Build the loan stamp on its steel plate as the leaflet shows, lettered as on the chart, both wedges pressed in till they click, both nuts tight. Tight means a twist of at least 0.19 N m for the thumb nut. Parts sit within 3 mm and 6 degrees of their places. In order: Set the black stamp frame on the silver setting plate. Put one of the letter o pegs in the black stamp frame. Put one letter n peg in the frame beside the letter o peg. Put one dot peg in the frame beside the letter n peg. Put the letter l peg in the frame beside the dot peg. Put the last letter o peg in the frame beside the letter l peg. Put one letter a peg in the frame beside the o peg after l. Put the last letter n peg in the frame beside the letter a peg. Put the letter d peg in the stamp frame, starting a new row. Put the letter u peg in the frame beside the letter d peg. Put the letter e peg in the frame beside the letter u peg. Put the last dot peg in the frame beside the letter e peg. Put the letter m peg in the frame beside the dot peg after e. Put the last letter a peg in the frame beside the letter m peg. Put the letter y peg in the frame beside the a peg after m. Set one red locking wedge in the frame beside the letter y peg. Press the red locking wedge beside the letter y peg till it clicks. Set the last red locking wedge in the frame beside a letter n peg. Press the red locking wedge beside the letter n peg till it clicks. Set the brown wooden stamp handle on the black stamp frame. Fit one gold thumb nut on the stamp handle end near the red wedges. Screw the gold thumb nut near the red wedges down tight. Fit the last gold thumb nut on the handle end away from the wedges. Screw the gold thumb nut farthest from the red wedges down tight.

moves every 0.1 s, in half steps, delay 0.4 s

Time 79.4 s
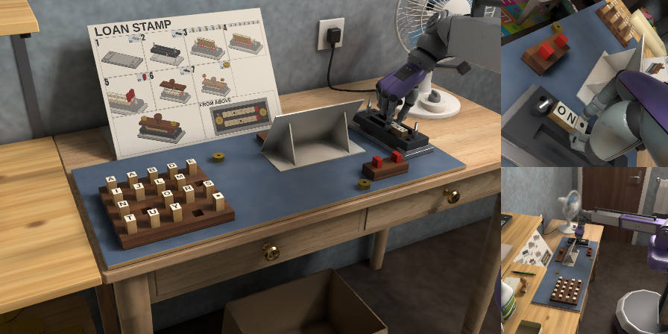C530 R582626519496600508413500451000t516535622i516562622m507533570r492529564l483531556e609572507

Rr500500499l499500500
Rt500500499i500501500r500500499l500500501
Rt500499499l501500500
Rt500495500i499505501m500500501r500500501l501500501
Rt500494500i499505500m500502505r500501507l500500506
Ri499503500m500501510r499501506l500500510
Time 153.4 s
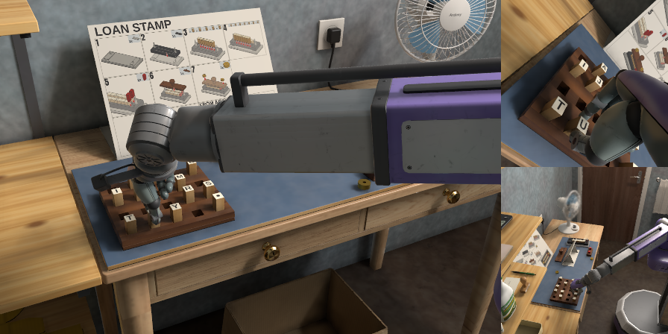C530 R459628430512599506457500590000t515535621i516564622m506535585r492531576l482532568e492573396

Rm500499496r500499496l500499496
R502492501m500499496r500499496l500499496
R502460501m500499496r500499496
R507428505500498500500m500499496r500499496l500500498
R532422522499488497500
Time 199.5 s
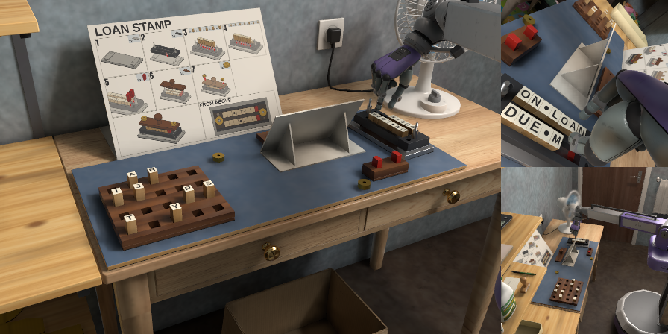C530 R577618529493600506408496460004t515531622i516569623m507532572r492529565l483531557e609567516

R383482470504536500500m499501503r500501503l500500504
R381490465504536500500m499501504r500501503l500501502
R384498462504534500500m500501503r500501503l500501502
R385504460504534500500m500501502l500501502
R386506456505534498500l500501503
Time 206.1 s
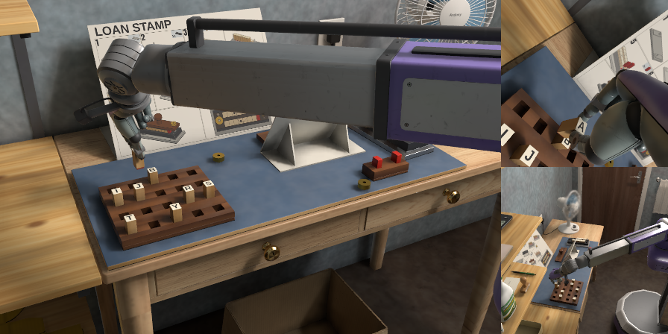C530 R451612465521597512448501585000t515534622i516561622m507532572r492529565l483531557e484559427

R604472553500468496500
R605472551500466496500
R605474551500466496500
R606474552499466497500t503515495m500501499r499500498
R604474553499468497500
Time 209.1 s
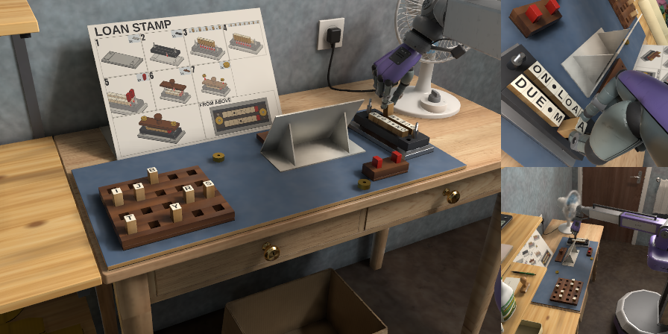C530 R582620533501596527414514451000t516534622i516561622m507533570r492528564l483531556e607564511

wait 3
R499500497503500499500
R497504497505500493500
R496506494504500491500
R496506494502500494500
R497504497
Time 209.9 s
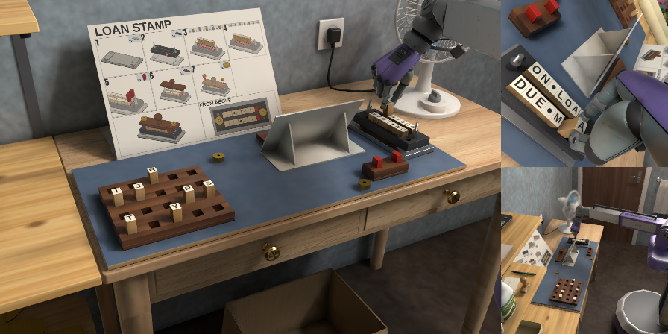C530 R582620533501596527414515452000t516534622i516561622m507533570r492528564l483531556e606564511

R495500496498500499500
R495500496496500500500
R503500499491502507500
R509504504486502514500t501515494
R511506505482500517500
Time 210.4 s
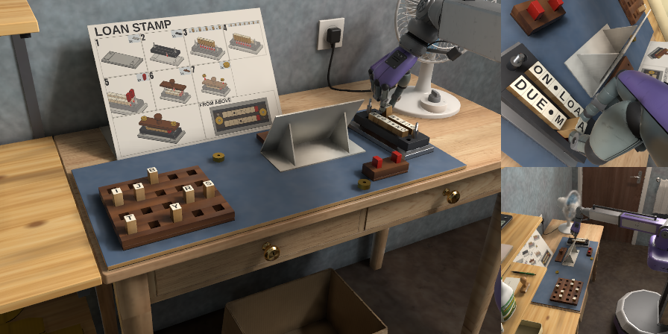C530 R581621532505595530414519452000t516534622i516561622m507533570r492528564l483531556e603564509

R510508502487500516500
R511508500490500515500
R511508500492500514500
R506510500
R505510498498500504500
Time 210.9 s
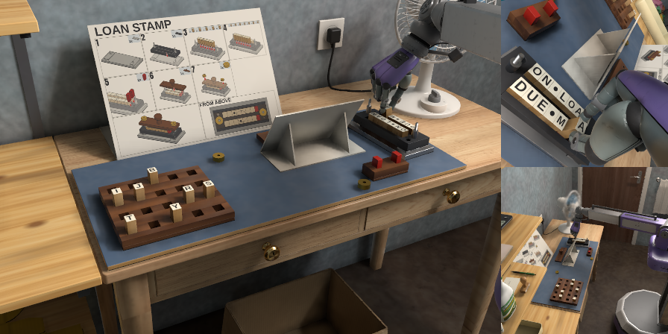C530 R582622533499598521413509451000t515534622i516561622m507533570r492528564l483531556e607567514

R503510499
R503508499
hold
hold
hold
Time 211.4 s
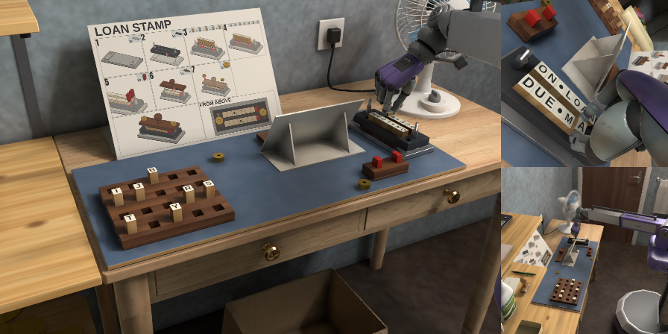C530 R583625533490598515413498451000t515534622i516561622m507533570r492528564l483531556e612572517

R504498500t501510497i501493498r500500499
R506498500t500502500i500498500r500500499
R506496500t500499500i500501500r499500500
R504494502r499500500
R504486502t500498500r500500499
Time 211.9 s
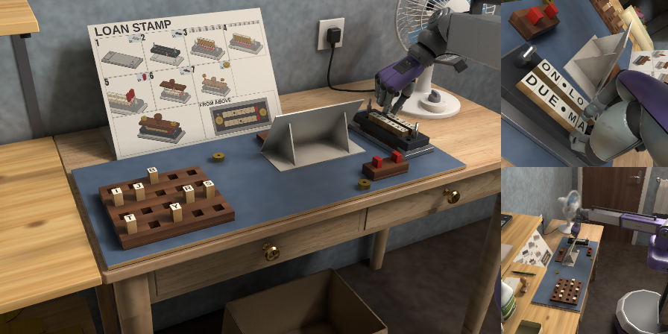C530 R583626533490598515413498451000t515534622i516562622m507533570r492528564l483531556e612573517

R499472497500502500500t500498500i500499500r500500499
R482446482503510499500t500496500i499502500
R461422463503520499500t500494500i499504500m500500505r500500503l500500505
R444416447503528499500m500501505r500501506
R432420440503534499500i500502500m500502511l500501509
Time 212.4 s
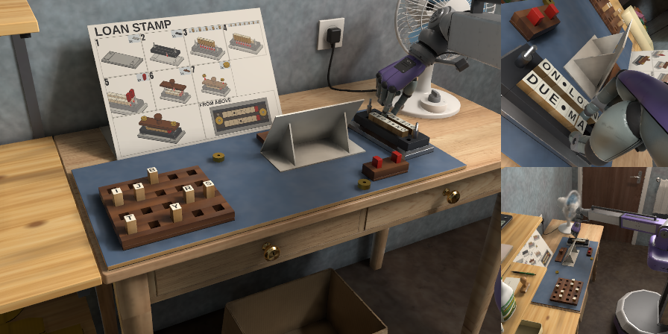C530 R584626533490598515413498451001t515533622i516565623m507533570r491528565l483531557e613572517

R425434435504536500500m500501506r500503506l500500505
R419446428504536500500r500502505l500500506
R414466424504534500500m499501503l500500505
R410484423504534500500r499501503
R409496422504534500500m500501503
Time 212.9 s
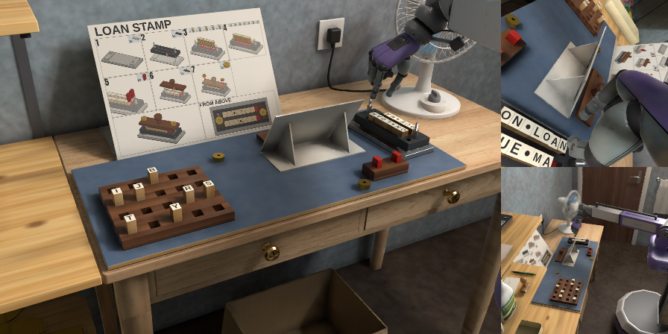C530 R574609524494598518405500468009t515527622i515568623m507534576r492529570l482531562e605557503

R409500420504534500500m500501503r500500502l500501502
R409504420504534500500m500501503
R409510420504534500500m500501503
R409514420504534500500l500501501
R410518423504534500500
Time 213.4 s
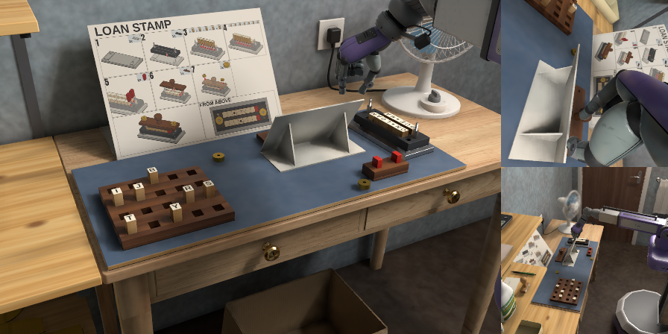C530 R552602506502597523400503498010t515526622i515568623m506535583r491532577l482531569e586551475

R410518423504534500500
R412518423504534502500
R410518423504534502500
R410520423504536500500
R410518423503536499500
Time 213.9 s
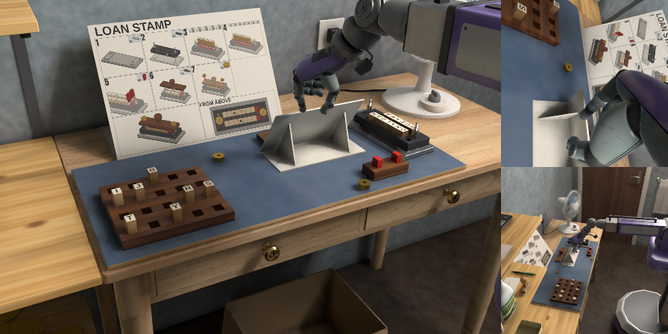C530 R527605485512596524405504531011t515526622i515568623m507536586r492532578l481532570e561554444

R410518423503534499500
R410518423504534500500
R412518425504534500500
R410518425504536502500
R410518425502536501500
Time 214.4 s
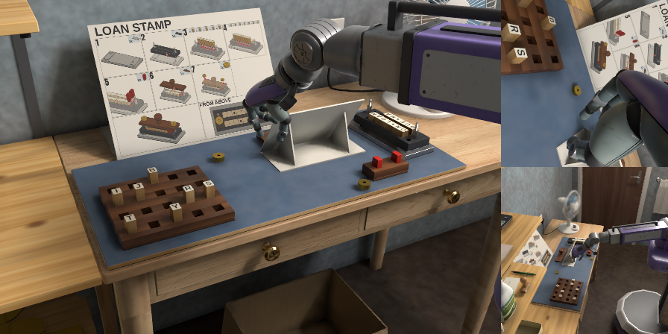C530 R507610468519595523417503555011t515526622i515568623m507536586r492532578l481532570e542558427

R410520423503536499500
R415520427503534499500
R426530438503530499500
R443536453503524499500
R469528475
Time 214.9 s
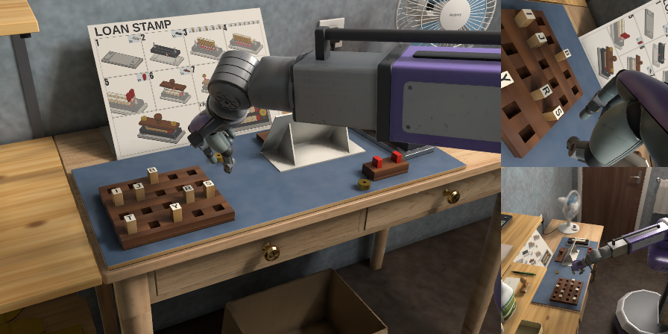C530 R484615449526595519437501578011t515526622i515568623m507536586r492532578l481532570e514563408

R489510489
R501500498
hold
hold
hold
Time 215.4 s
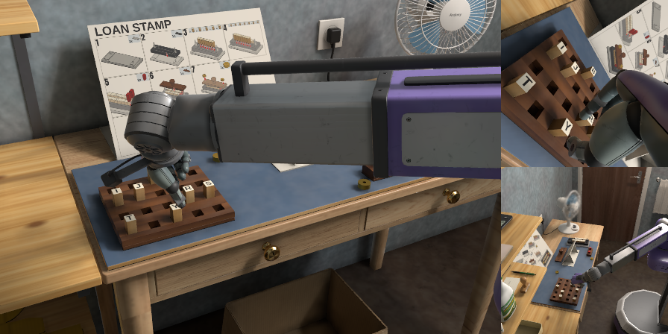C530 R468622435531594515457500590011t515526622i515568623m507536586r492532578l481532570e492570396

hold
R504498502
hold
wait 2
R502510501500502500500
R502520501
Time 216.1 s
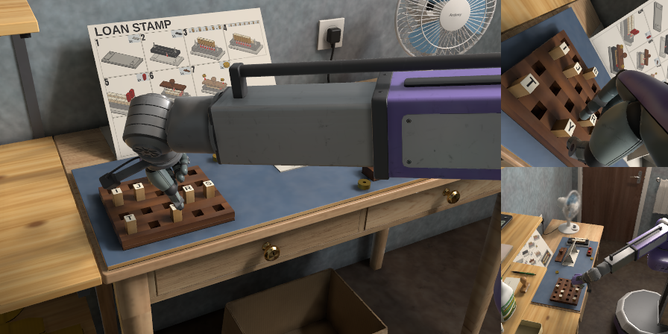C530 R468622435531594515456500590011t515526622i515568623m507536586r492532578l481532570e492570396

R502526501
R500524500
R502514501
R503504499
hold
hold
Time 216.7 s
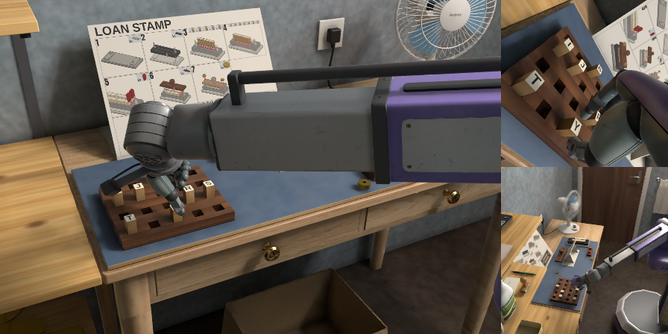C530 R468627435531594515457500590011t515526622i515568623m507536586r492532578l481532570e491574396

R502498501
Rt500503500i500499500
Rt500505500i500497500
hold
Rt500504500i500497500
Rt500504500i501496499
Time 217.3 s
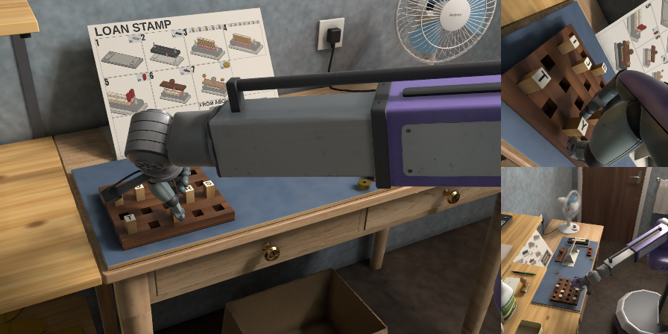C530 R468628435531594515457500590010t515527622i515568623m507536586r492532578l481532570e491575396

Rt500504500i501495499
Rt500501500i500501500
Rt500504498i500499500r500499499l501500500
Rt501509496i501493499m500499496r500499496l501499497
Rt501512495i501488497m500498496l502499496
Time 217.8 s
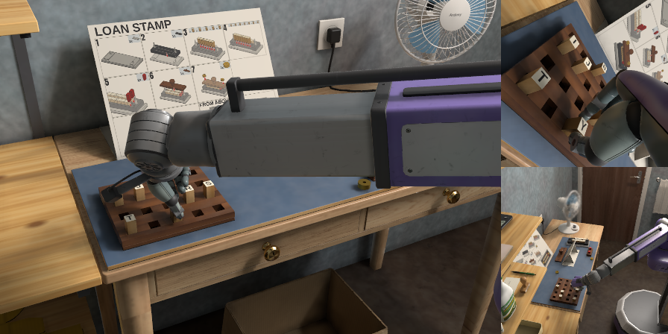C530 R468628435531594515457500590002t515533622i516564622m507536586r492532578l481532570e491575396

Ri502488497m500498496r500499496
Rt501511497i502487497m500498496r500499496l502500496
Rm500498496r500499496l502500496
Rm500499496r500499496l501499496
Rm500499496r500499496l501499496
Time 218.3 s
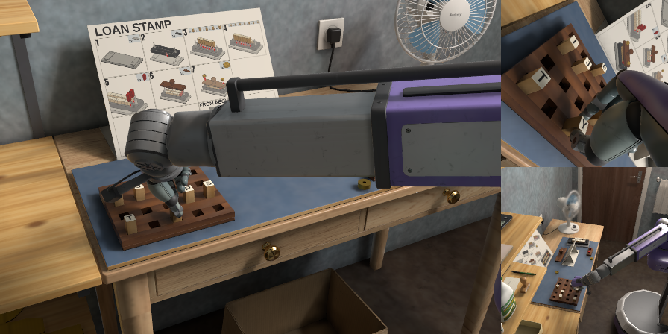C530 R468628435531594515457500590000t515535621i516563622m507535583r492531575l482531567e491575396

R502492501t501512496m500499496r500499496l500499496
R502464501m500499496r500499496
R506432502499498502500m500499496r500499496l500500498
R525420519500488500500
R547426538499478497500m500500497r500500497l501501499
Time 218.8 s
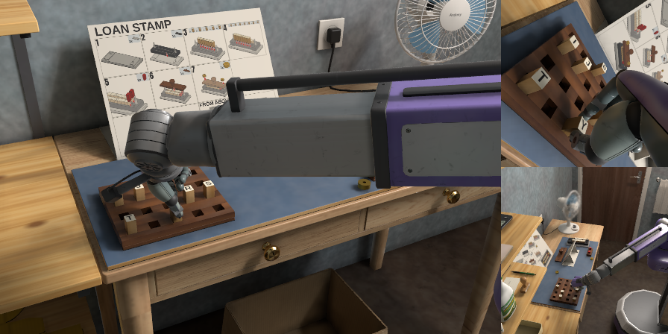C530 R468628435531594515457500590000t515535622i516563622m507533577r492529570l484530561e491575396

R568446560499470497500
R580464569499468497500
R587476574499466497500m500501498r500501498
R587478574500466496500
R588478577502468496500
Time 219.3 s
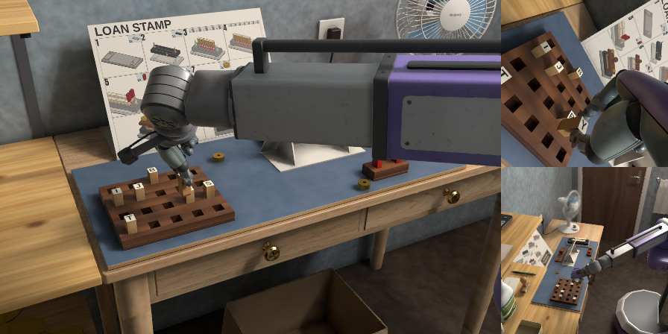C530 R475612442530594518446501584000t515535622i516563622m507532572r492528566l484531557e502561402

R588478577501468498500
R587478574499468497500
R587478574500466496500
R587478574500466496500
R587476574501468498500
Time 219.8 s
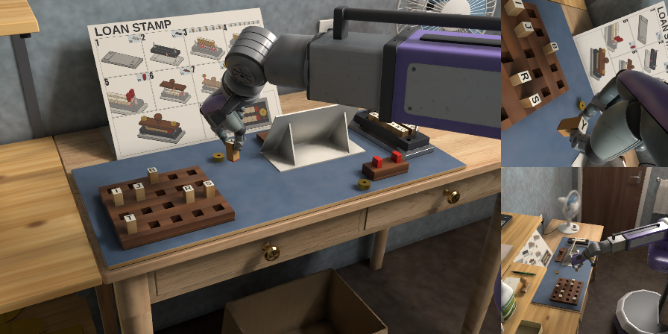C530 R494607459527593525426503567000t515535622i516563622m507533570r493529565l484531557e523557415

R588476575499468497500
R588478575500468496500
R588478577500466496500
R588478577500466496500
R588482575500466496500
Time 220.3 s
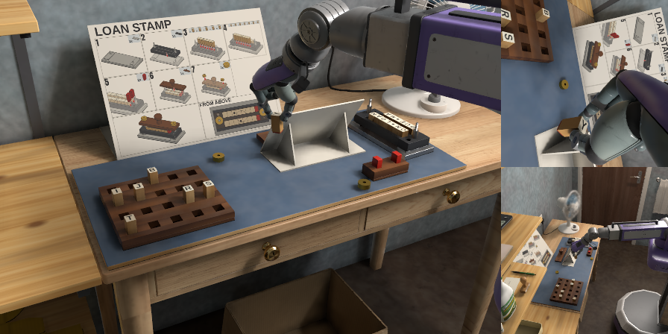C530 R515602477521593531410506544000t515535622i516563622m507533570r493529565l484531557e546552433

R587486574500468496500
R590492577500466496500
R590496577500466496500
R588500577499468497500
R588504575499468497500
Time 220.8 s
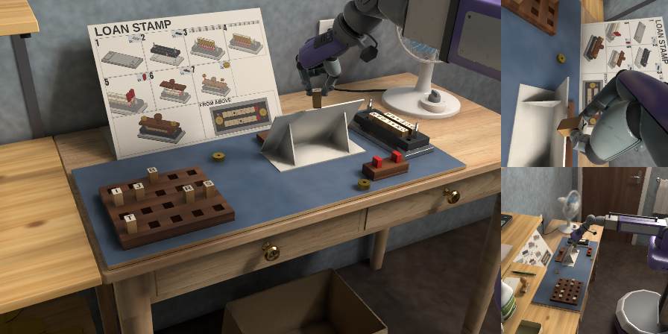C530 R536597496514592535402509516000t515535622i516563622m507533570r493529565l484531557e567547453

R585520573500468496500
R582536570500466496500
R578552568500466496500
R575560565500468496500
R570562561500468496500
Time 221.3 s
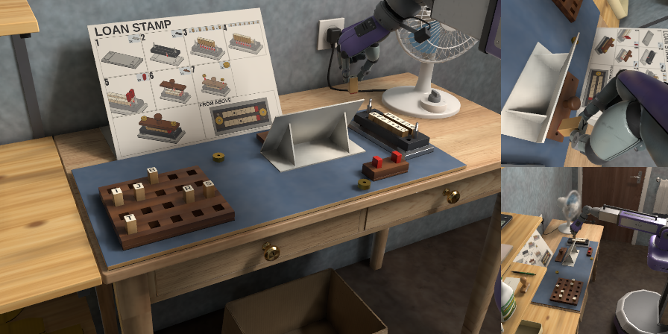C530 R558597516506592538401511487000t515535622i516563622m507533570r493529565l484531557e586546477

R564564554500470496500
R545558538499478497500
R525548519499488497500
R509526504
R503508499
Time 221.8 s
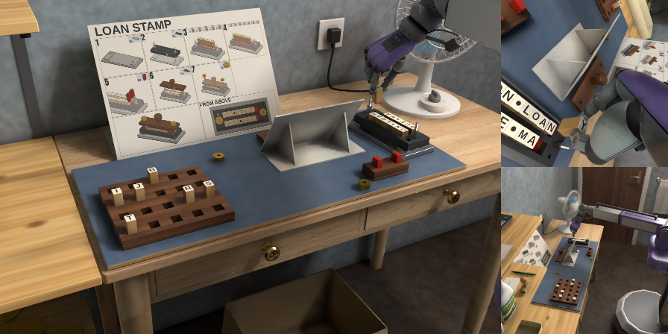C530 R576611532498592538410514459000t515535622i516563622m507533570r493529565l484531557e602557500

R501498498500500500500
hold
hold
hold
hold
R499496497
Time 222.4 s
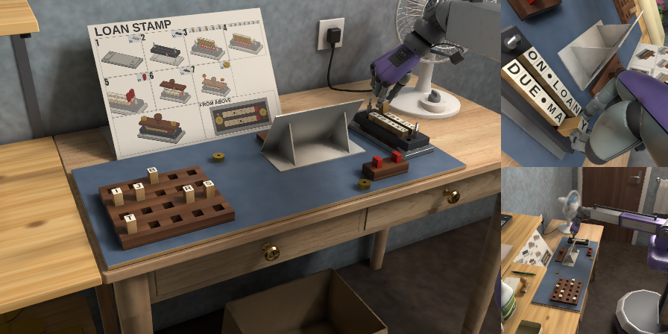C530 R581620536496593537414515452000t515535622i516563622m507533570r493529565l484531557e607565509

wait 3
R501500498
R502506496497500501500
R502508496t503511496r499500498
R501506498
R497502497
R493500495498500499500
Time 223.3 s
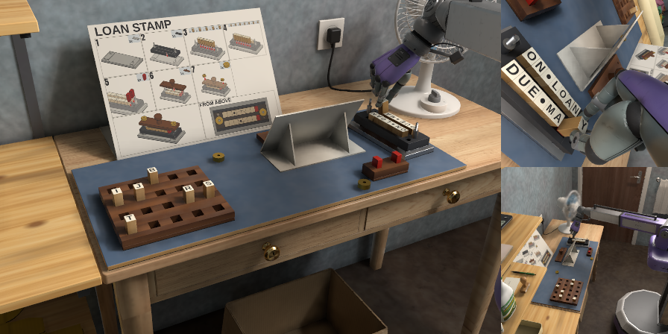C530 R580620536496593537414515452000t515535622i516563622m507533570r493529565l484531557e607565509

R497500497492500503500t500512496
R504502502487500510500
R509506504485500516500
R512508503485500516500
R510508502488500514500
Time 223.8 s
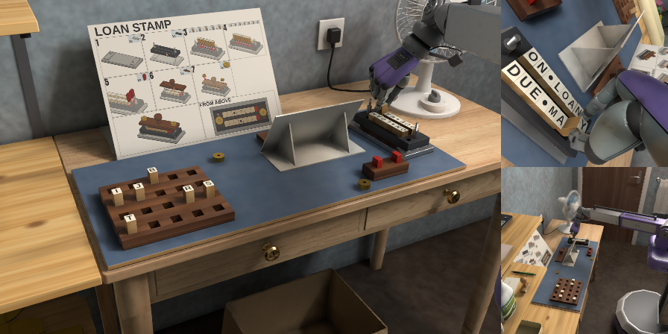C530 R580622536495593536413514452000t517535622i516563622m507533570r492529565l483531557e607566509

R511508500491500516500
R511508500494500515500
R507510499
R503510499
R501508498
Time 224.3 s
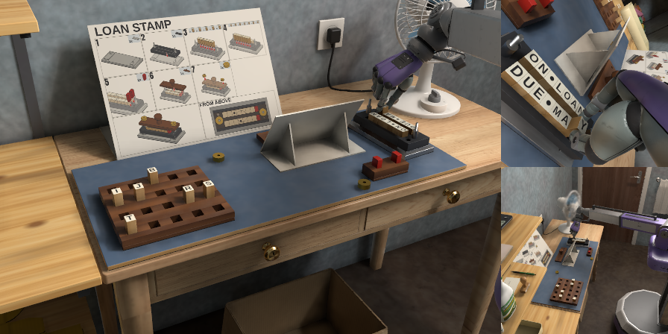C530 R581623536486596525413499451000t516535622i516563622m507533570r492529565l483531557e612571515

R501504498
hold
hold
hold
R504498500t501506498i501493499r500500499l500500501
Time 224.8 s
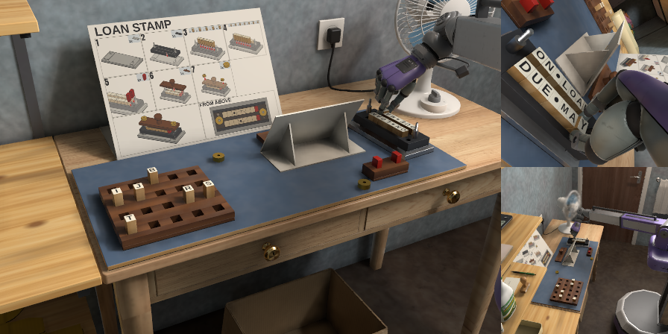C530 R582626536479595522413492451000t515535622i516563622m507533570r492529565l483531557e616575517

R506498500t500501500i500499500r500500499l500500501
R508496501t500499500i500501500r499500500l501500500
R506494500t500499500r499500500l501500500
R504486500t500498500r500500499
R503476499t500498500i500499500r500500499
R503456499t500495500i500502500
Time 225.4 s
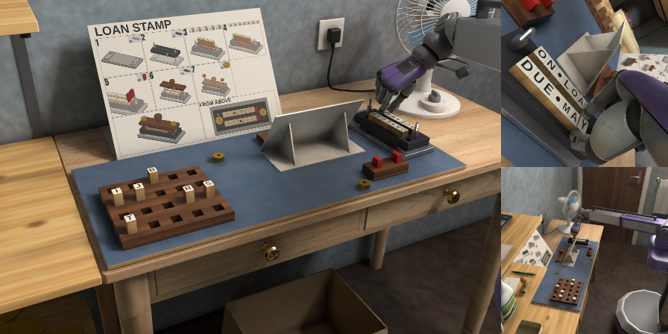C530 R582626536479595522413492451000t515535622i516564623m507533570r492529565l483531557e616575517

R503444499t500494500i500504500m500500506r500501506l500499504
R500456500t500495500i500503500m500501506l499500508
Rt500497500i500501500m500502508l499500506
Rm500501504r500501503l499502508
R501498498m500500507r500501503
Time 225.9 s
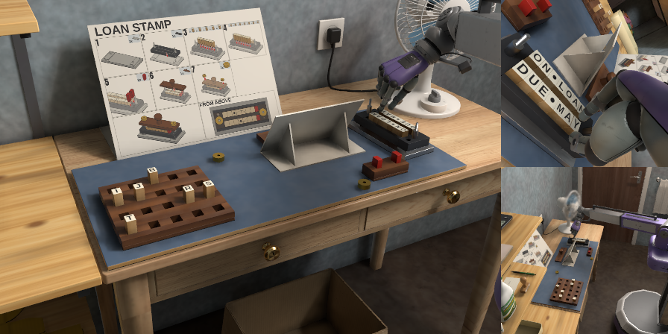C530 R583620536479595522413493451004t515531622i515567623m507533570r492529565l483531556e617569517

Rm500501507r499501503l500501506
Rm499502507r499501503 B496502500
Rm499501503r499501503l500501502 B486507500
Rm500501502l501501502 B474512500
Rm500501501r500500502 B470514500
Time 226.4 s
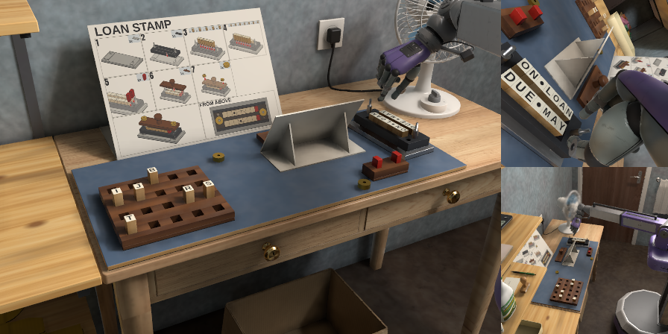C530 R583617536479595522413493451009t515527622i516569623m507534581r492530574l482532567e616567517

Rr500500501 B476511500
B489506500
R500504504498500499500
hold
hold
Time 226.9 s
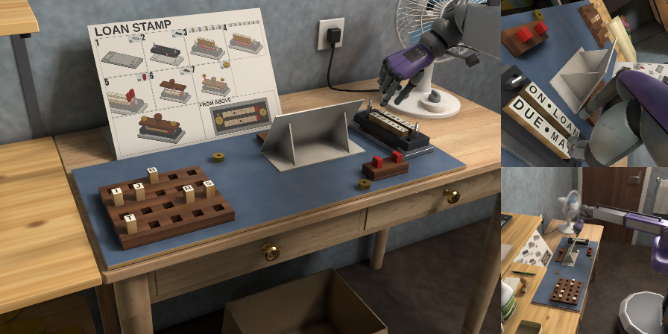C530 R582616526479595522413493451010t515527622i516569623m506536586r491532578l481532570e616566506

hold
R495498485497516501500
R490500472494530500500
R485500462491538501500
R485498462493540501500
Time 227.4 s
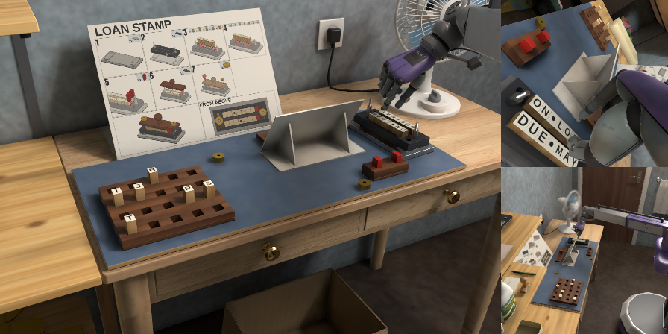C530 R582617523480595522413493451010t515527622i516569623m506536587r491532578l482532571e615567504

R485498462493540501500
R485500462493540501500
R485500462491540501500
R487500462491538501500
R486498464493538501500
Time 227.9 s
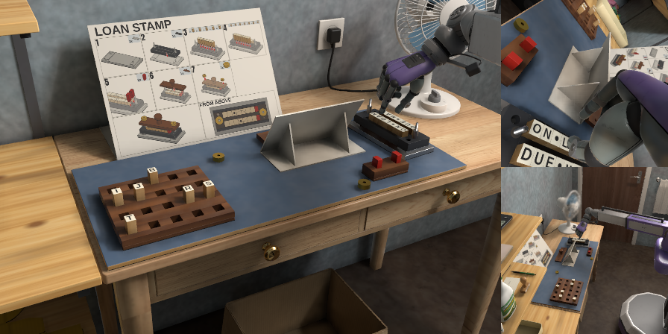C530 R579617517484597521404490473010t515527622i516569623m506536587r491532578l482532571e614567493

R486498464493538501500
R486498464494540500500
R486500464492540499500
R487500462491540501500
R486500464493538501500
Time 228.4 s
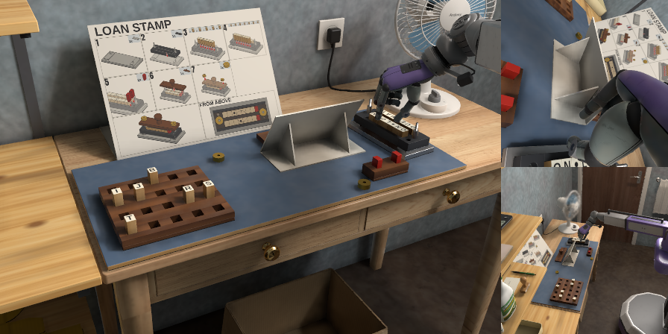C530 R576617508491598518401489508010t515527622i516569623m506536587r491532578l482532571e610567476

R486500464493538501500
R486500464493538501500
R486500464492540499500
R487500462492540499500
R486500464491538501500
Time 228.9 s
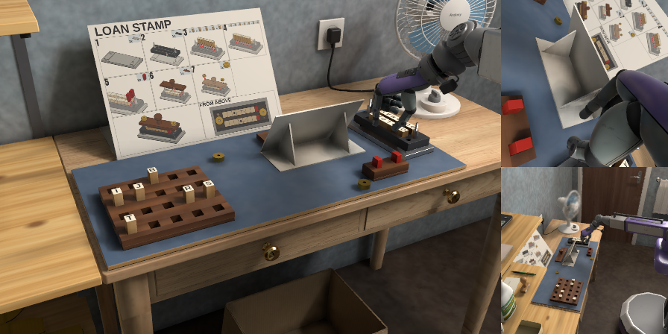C530 R573618499496599513410491542010t515527622i516569623m506536587r491532578l482532571e605566460

R486500464493538501500
R488502465493540501500
R486506464492538499500
R488514471492536499500
R491522479494530500500
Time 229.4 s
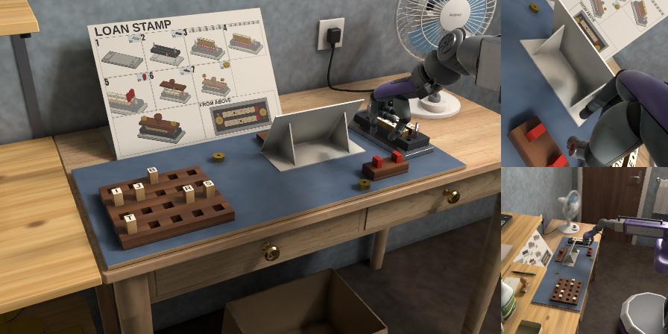C530 R569618490499600507429494570010t515527622i516569623m506536587r491532578l482532571e597565446

R496516488497518501500
hold
hold
hold
hold
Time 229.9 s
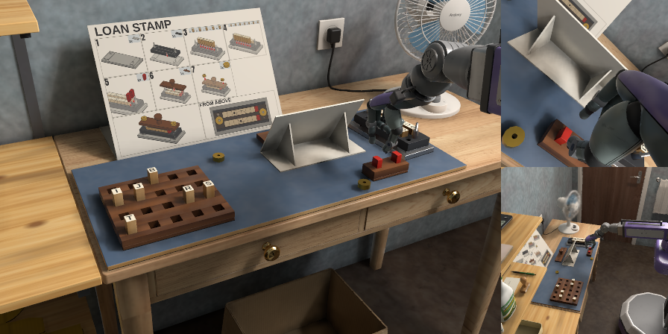C530 R566622482500600500456500590010t515527622i516569623m506536587r491532578l482532571e589567435

hold
R503502499
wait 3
R500510500
R501522498
R501530498
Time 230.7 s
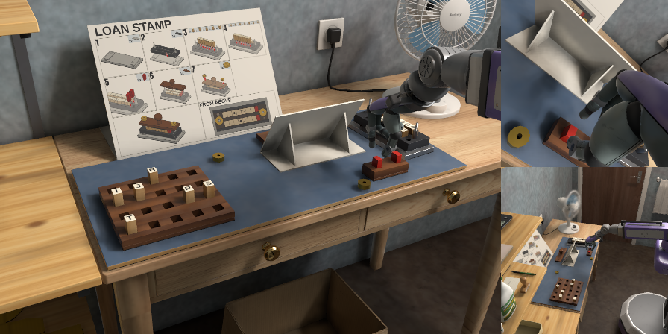C530 R566622482500600500456500590010t515527622i516569623m506536587r491532578l482532571e589568435

R501528498500502500500
R501518498
hold
hold
hold
